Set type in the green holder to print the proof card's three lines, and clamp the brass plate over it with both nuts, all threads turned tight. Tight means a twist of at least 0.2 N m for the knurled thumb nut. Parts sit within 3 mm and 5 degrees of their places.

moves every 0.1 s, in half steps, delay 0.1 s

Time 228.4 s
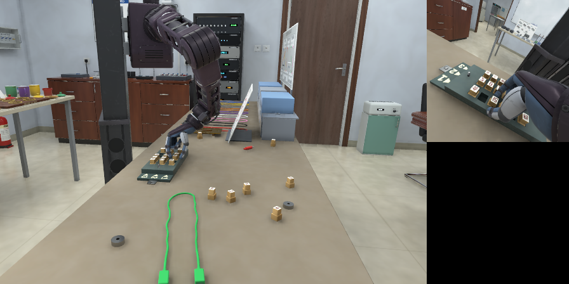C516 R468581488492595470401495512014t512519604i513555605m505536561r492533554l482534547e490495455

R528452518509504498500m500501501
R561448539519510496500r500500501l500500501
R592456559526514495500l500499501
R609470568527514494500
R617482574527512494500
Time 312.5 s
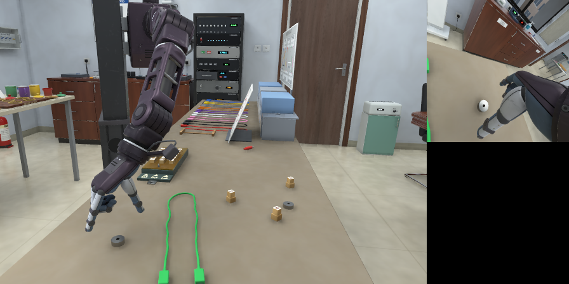C516 R453575380500600501425501434063t514488603i513590604m505538568r491535562l482533562e474486447

Rm500499495r500500497
R501502504t499512502i499483502l501500498
R501510504
R501518504t500512501i500485501
R501520504499498501500t500510500i500490500
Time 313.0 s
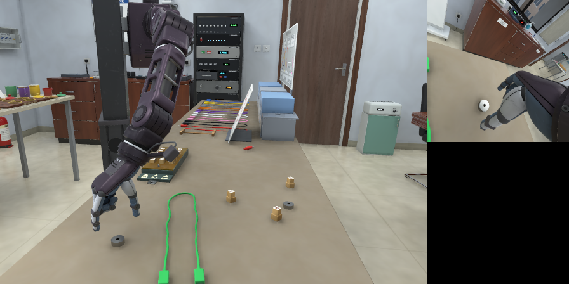C516 R453576380500600501425501434043t512499605i512574606m505537563r492534556l482533551e474487447

R501520504t500508500i500490500
R501518504t500510500i500496500
R500520506t500509500i500496500
R501520504t500500499i500496499r500500499
R501520504t500507499i501486498m500500498r500500498l500500498
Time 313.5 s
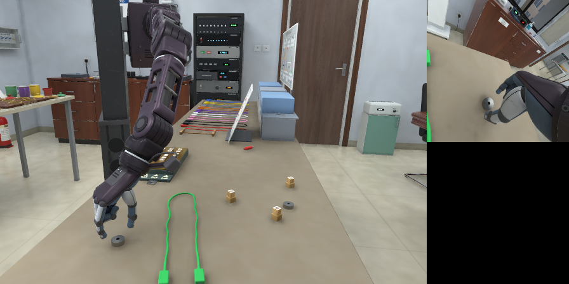C516 R453582380500600500425500434026t513512605i512565606m505537562r492534556l482533550e473493448

R501520504t500500499i500498500m500499500r500499500l500500499
R501518504t501510499i501493499m500500499r500500499
R501514504t500501500i500506501m500500501r500500501l500500501
hold
R500502503
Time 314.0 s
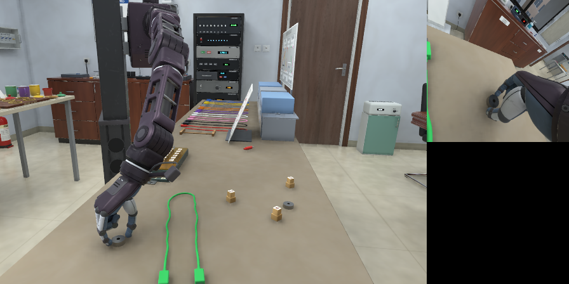C516 R453586380500600500425500434017t513517604i513559605m505537562r492534555l482533550e470500449

R500498503
hold
Ri499502500
Rt500505500i500495500
hold
hold
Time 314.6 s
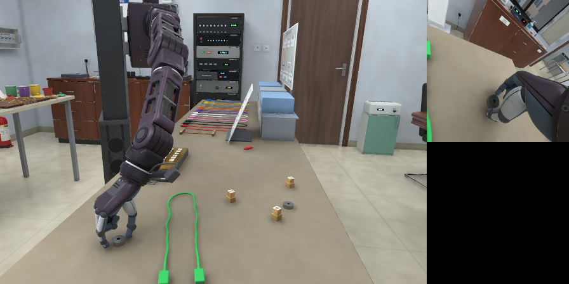C516 R453586380500600500425500434019t513517604i513561606m505537562r492534556l482533550e470500450

Rt500504500i500494500
Rt500503500i500494500
Rt500503500i500494500
Rt500501500i500497499
Rt500505499i501493498m500500499r500500499l500500499
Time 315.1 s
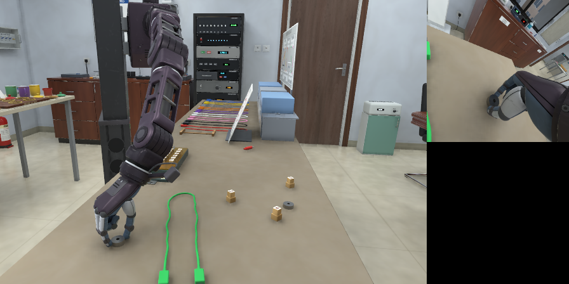C516 R453586380500600500425500434012t513521604i513556606m505537562r492534556l482533550e470500450

R501498504t500509498i501490497m500500497r500500497l500500498
R501488504l501500498
R501472504t501510498m500500497l501500498
R501440507499504499500m500500497r500500498l501500498
R502418514499508499500r500500498
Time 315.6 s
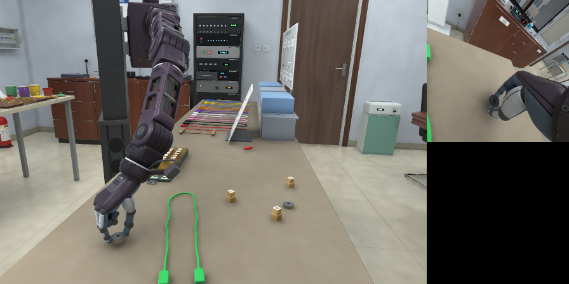C516 R453584380500600500425500434011t512522604i513554605m505537559r492534553l483533548e471498449

R503422535500516500500m500500497r500500498l500500498
R505446558500526500500
R504466578501532501500m500500498r500500498l500500498
R505476591501534501500m500500498r500500498
R506478606501536501500
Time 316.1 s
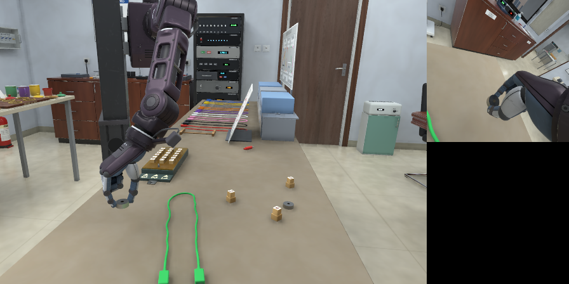C516 R453570391500600500415500448011t512522604i513554605m505537555r492534550l482533545e476475447

R508480623500540500500
R509482636500542500500m500501498r500501498l500501499
R509486642501544501500
R507488643501544501500
R507490646501546501500e501470507
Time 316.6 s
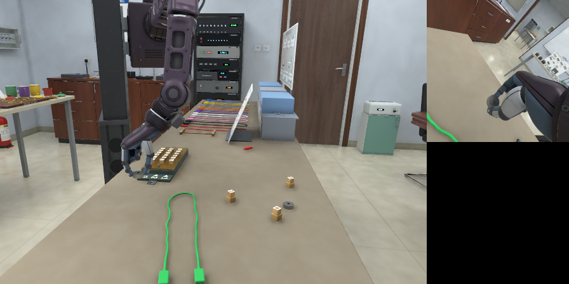C516 R455566420500600499402500478011t512522604i513554605m505538553r492534548l482534544e480460449

R507494646501546501500r499501499l500501499e503480506
R507498646503548500500
R506502642501548501500
R507506635500546500500
R505514618500542500500
